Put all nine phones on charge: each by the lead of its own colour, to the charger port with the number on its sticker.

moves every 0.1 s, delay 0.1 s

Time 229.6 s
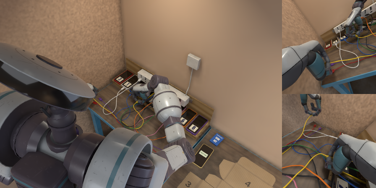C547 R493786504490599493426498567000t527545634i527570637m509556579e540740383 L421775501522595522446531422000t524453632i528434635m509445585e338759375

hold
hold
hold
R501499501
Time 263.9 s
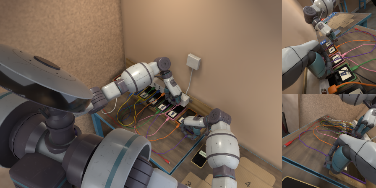C547 R563785437490599492426498567000t531545633i527570635m509556579e573739318 L545770485502600498431503572000t529452634i528434637m509446586e437722449

Li501510494
L507501507
Lt496489494i501511493
L507501507m500499500
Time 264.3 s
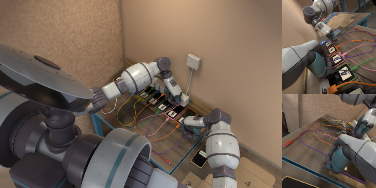C547 R563785437490599492426498567000t531545633i527570635m509556579e573739318 L546770485503600499431503573000t529452634i528434637m509446586e437722449

L504500504t496493496i501506495m500500501
L501500500t496501498i500497498m500500503
L501500500t496507500i499491499m500498504
L501498499t496508500i499490499m500498505
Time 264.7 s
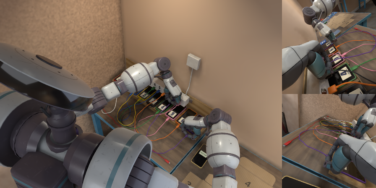C547 R564785438490599492426498567000t531545633i527570635m509556579e573739318 L545770485503600499431503572000t528453633i528432635m509446588e436723449

L498488498t496508500m499500504
L493479495501498499500t496506500m499500504
L482481491503493496500t498502500m500501502
L469492486505488493500t500499500
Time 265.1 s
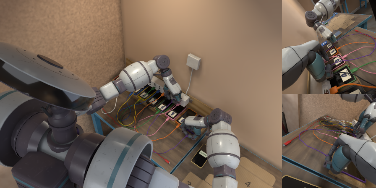C547 R564786438490599492426498567000t531545633i527570635m509556579e573739318 L544764484504600500430503571007t523462633i527423635m508445593e433724450

L462498485506485491500t501498500e432539487
L461498485506484490500e429532487
L463500484506485490500e429525485
L463503484506485490500e434525478
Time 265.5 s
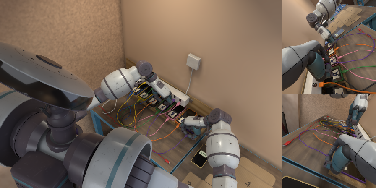C547 R564785438490599492426498567000t531545633i527570635m509556579e573739318 L529762478515598511416507554005t524460633i527423635m509445593e407738445

L462502485505485490500
L460502487505484490500
L457502491504483491500
L453503495502483492500
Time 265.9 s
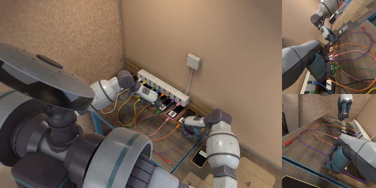C547 R564786438490599492426498567000t531545633i527570635m509556579e573739318 L513763473525594524407516534005t524460633i527423635m509446593e381749434

L450504502500483492500e448513460
L447505507498483493500e450509460
L446505510496483494500e453504463
L445505513496483495500e457501465
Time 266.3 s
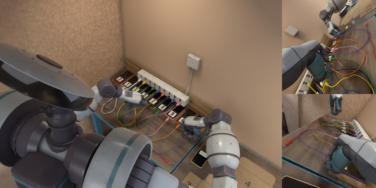C547 R564786438490599492426498567000t531545633i527570635m509556579e573739318 L491764475528591529404527510005t524460633i527423635m509446593e359754417

L445506514495484495500e460499465
L446506514495484495500
L446504514496483495500
L446505513495483496500
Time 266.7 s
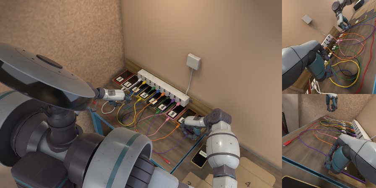C547 R564785438490599492426498567000t531545633i527570635m509556579e573739318 L468766481529591529407534485005t524460633i527423635m509446593e341754402

L447505513495483495500e476498463
L448506514495483496500e482500462
L452509514494482497500e491503466
L459510514494482499500e500507471
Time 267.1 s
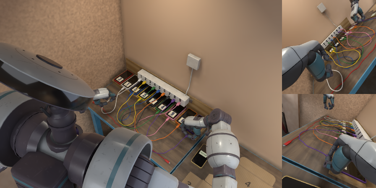C547 R564786438490599492426498567000t531545633i527570635m509556579e573739318 L445768486528592529417538460005t524460633i527423635m509446593e329752387

L467514513493482501500
L473516513492482503500
L479517513491482504500
L482518513491483504500
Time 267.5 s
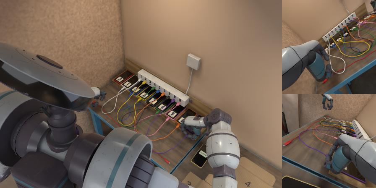C547 R564785438490599492426498567000t531545633i527570635m509556579e573739318 L431774492520595524430531436005t524460633i527423635m509446593e332756377

L486519513491483505500
L487519513491483505500
L488519512491483505500
L488519512491484505500
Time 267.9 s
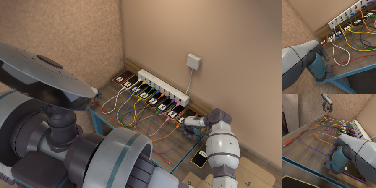C547 R564786438490599492426498567000t531545633i527570635m509556579e573739318 L424782497510598515447518417005t524460633i527423635m509446593e342761376

L491516510492487505500
L493512507494490504500
L496506504497494503500
hold
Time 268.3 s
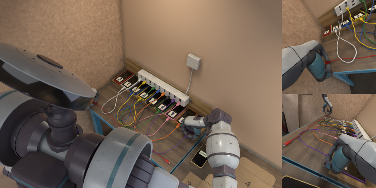C547 R564786438490599492426498567000t531545633i527570635m509556579e573739318 L420788500503600505462506408005t524460633i527423635m509446593e351765379

hold
L501500500
hold
hold
hold
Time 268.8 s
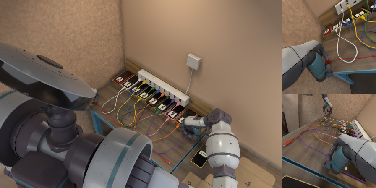C547 R564786438490599492426498567000t531545633i527570635m509556579e573739318 L420788500502600505462506408005t524460633i527423635m509446593e352765379

hold
hold
L499499499
L499498499
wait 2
R500500500500499500500
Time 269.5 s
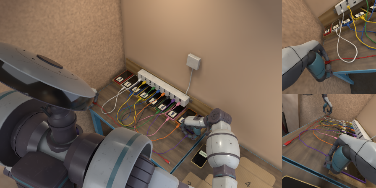C547 R564786438490599492426498567000t531545633i527570635m509556579e573739318 L420788500502600505462506408005t524460633i527423635m509446593e351765379

R500500501500496500500
R500500501500492499500
R500500502500490499500
R500500502500491500500
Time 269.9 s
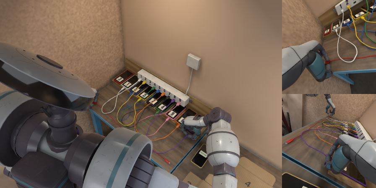C547 R564786438491599491421499561000t531545633i527570635m509556579e573739320 L420788500502600505462506408005t524460633i527423635m509446593e351765379

R500500501500494500500
hold
hold
hold
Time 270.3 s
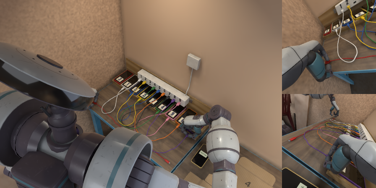C547 R564786438492599491417499555000t531545633i527570635m509556579e574738323 L420788500502600505462506408005t524460633i527423635m509446593e351765379

hold
R501500502
R502500503
R502500503
R502500502
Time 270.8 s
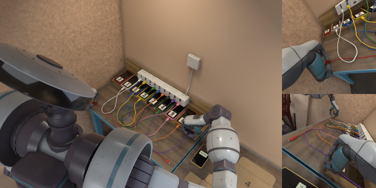C547 R565786439492599490417499555000t531545633i527570635m509556579e574738324 L420788500502600505462506408005t524460633i527423635m509446593e351765379

R502500501
hold
R501500501
hold
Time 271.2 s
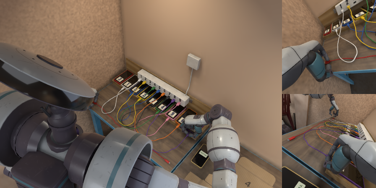C547 R565786440492599490417499555000t531545633i527570635m509556579e574738324 L420788500502600505462506408005t524460633i527423635m509446593e351765379

R500501502
hold
hold
R501500501
R502499501
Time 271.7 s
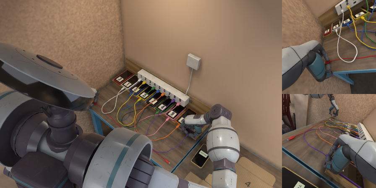C547 R565786440492599491417499555000t531545633i527570635m509556579e574738325 L420788500502600505462506408005t524460633i527423635m509446593e351765379

R503499501
R503499502 L500500500
R503500503
hold
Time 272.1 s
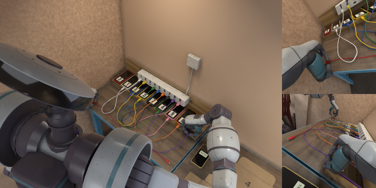C547 R566786440492599490417499555000t531545633i527570635m509556579e574738325 L419788500502600505462506408005t524460633i527423635m509446593e351765379

hold
L500501500499500500500
hold
hold
hold
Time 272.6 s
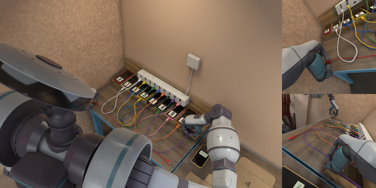C547 R566786440492599490417499555000t531545633i527570635m509556579e574738325 L419788499502600505462505408005t524460633i527423635m509446593e351765379

R503499503 L501500501
R503498504
R504498504
R505499504
R505499504
R504499505
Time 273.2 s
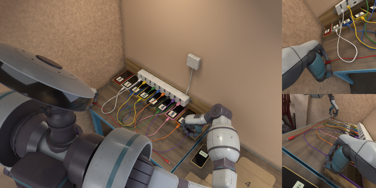C547 R566786440492599490417499555000t531545633i527570635m509556579e574738326 L419788499503600505462505408005t524460633i527423635m509446593e351765379

R505499505
R506499504
R506499505
R506498506
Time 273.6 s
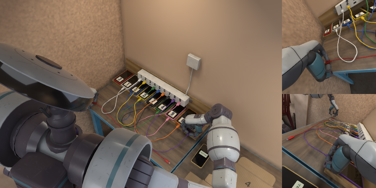C547 R566786441492599490417499555000t531545633i527570635m509556579e574738326 L419788499503600505462505408005t524460633i527423635m509446593e351765379

R507499506
hold
hold
hold
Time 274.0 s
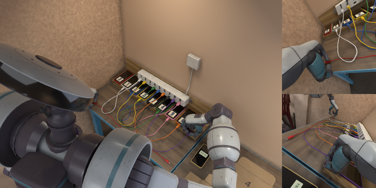C547 R567786441492599491417499555000t531545633i527570635m509556579e574738327 L419788499503600505462505408005t524460633i527423635m509446593e351765379

hold
R502500502t498511494i502489494
R500500500t499500500i500499500
R499500499t500499500i500501500
R499498499
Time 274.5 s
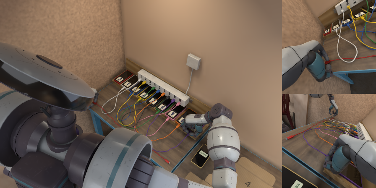C547 R567786441493599491417499555000t531545634i527570636m509556579e574738326 L420788500502600504462505408005t524460633i527423635m509446593e351765379

R497488497500501500500t500499500i500502500
R494478495501503499500t500498500
R490479492502509498500t499495500i500505500m500499503
R486486489503514497500t496496500i499504500m500499507
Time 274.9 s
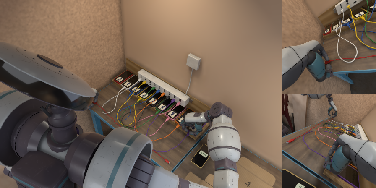C547 R565780440493599492419499558000t531543634i527572635m509556579e575737324 L419788500502600504462505408005t524460633i527423635m509446593e351765379

R484492487505517497500t495498500m500500507
R485494488506518497500t495500500m500500508
R484496488505518497500m500500507
R483497489505518496500e485509465
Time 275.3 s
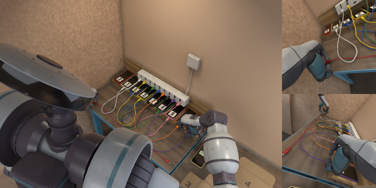C547 R558777435497600500436498577005t526540634i526576636m509555589e574738309 L419788499503600504462505408005t524460633i527423635m509446593e351765379

R484497489505518496500e481511467
R484498489505518496500m499500501
R484497489505518496500
R483498489505518496500m500500501
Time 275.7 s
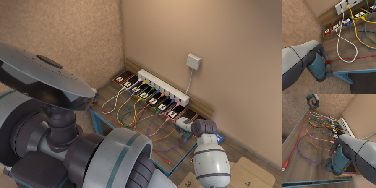C547 R551775431504600508458495591005t525540634i526576636m508555592e566742295 L419788500503600504462505408005t524460633i527423635m509446593e351765379

R484497489505518496500
R483497489505518496500e459522480 L500500500
R483498489505518495500e453525483
R483498489505518495500e449525485
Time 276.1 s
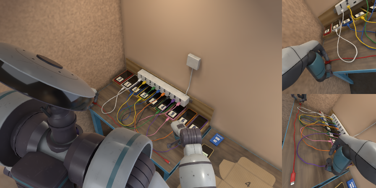C547 R545774427511598514483488598005t525540634i526576636m509554593e553750285 L420788500503600504462505408005t524460633i527423635m509446593e351765379

R483498489505518495500e445524488
R483497490505518495500e441522491
R483499489504518495500e437521493
R482499490504518495500e433518495
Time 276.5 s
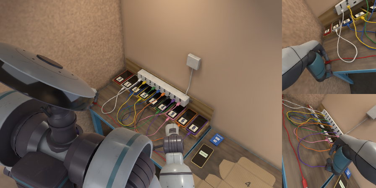C547 R538772422521596517508480598005t525540634i526576636m509555593e530760279 L419788500503600504462505408005t524460633i527423635m509446593e351765379

R482499490504518495500e430515496
R482498490504518495500e432510497
R482500490504518496500e448505496
R482498491504518496500e467501495
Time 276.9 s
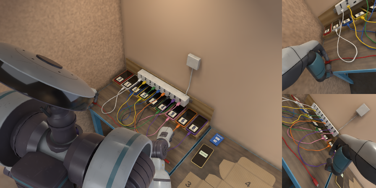C547 R531771418531594517533473590005t525540634i526576636m509555593e502766277 L419788499502600504462505408005t524460633i527423635m509446593e351765379

R482499491504518496500e479500496
R483499491504518496500e485500499
R483502489503518497500e490501501
R484502489503518498500e494502504
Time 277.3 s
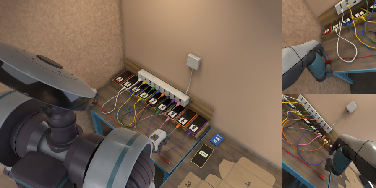C547 R524770413539591515554464577005t525540634i526576636m509555593e491766275 L419788499502600504462505408005t524460633i527423635m509446593e351765379

R486507487503518502500e494502504
R490511486502516506500e497501503
R497518485499511511500e509499498
R504523485498505515500e514496492
